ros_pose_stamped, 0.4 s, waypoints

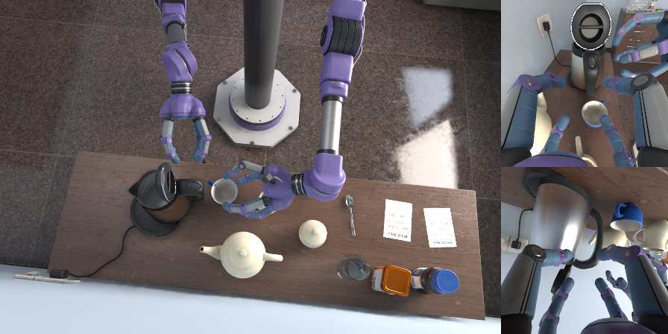R 619 -296 203, 91 -3 -41, 24 84 48, 70, tips 0 -45 179, 45 0 179, 0 45 179, -44 0 179. L 739 -160 187, -6 -90 -43, -72 -26 64, 100, tips 0 60 179, 60 0 179, 0 -60 179, -60 0 179. Camera 978 -147 1232, -29 3 -96, 9 100 1
right_pose: {position: {x: 0.6185, y: -0.2963, z: 0.2034}, orientation: {x: 0.242, y: 0.803, z: 0.138, w: 0.527}}
right_gripper: {position: 0.0698}
right_thumb: {thumb_x: 0.0000, thumb_y: -0.0446, thumb_z: 0.1786}
right_index: {index_x: 0.0447, index_y: 0.0000, index_z: 0.1789}
right_middle: {middle_x: -0.0001, middle_y: 0.0448, middle_z: 0.1787}
right_ring: {ring_x: -0.0444, ring_y: 0.0000, ring_z: 0.1788}
left_pose: {position: {x: 0.7386, y: -0.1596, z: 0.1868}, orientation: {x: 0.772, y: -0.347, z: 0.186, w: 0.499}}
left_gripper: {position: 0.1000}
left_thumb: {thumb_x: 0.0000, thumb_y: 0.0601, thumb_z: 0.1791}
left_index: {index_x: 0.0598, index_y: 0.0000, index_z: 0.1791}
left_middle: {middle_x: 0.0000, middle_y: -0.0596, middle_z: 0.1791}
left_ring: {ring_x: -0.0598, ring_y: 0.0001, ring_z: 0.1791}

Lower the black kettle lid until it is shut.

right_pose: {position: {x: 0.6116, y: -0.3066, z: 0.2551}, orientation: {x: 0.139, y: 0.863, z: 0.078, w: 0.480}}
right_gripper: {position: 0.0697}
right_thumb: {thumb_x: 0.0000, thumb_y: -0.0452, thumb_z: 0.1793}
right_index: {index_x: 0.0448, index_y: 0.0006, index_z: 0.1791}
right_middle: {middle_x: -0.0001, middle_y: 0.0447, middle_z: 0.1788}
right_ring: {ring_x: -0.0446, ring_y: 0.0001, ring_z: 0.1789}
left_pose: {position: {x: 0.7268, y: -0.1859, z: 0.1746}, orientation: {x: 0.762, y: -0.350, z: 0.190, w: 0.511}}
left_gripper: {position: 0.1007}
left_thumb: {thumb_x: 0.0000, thumb_y: 0.0600, thumb_z: 0.1791}
left_index: {index_x: 0.0602, index_y: 0.0000, index_z: 0.1792}
left_middle: {middle_x: 0.0000, middle_y: -0.0599, middle_z: 0.1792}
left_ring: {ring_x: -0.0602, ring_y: 0.0000, ring_z: 0.1792}
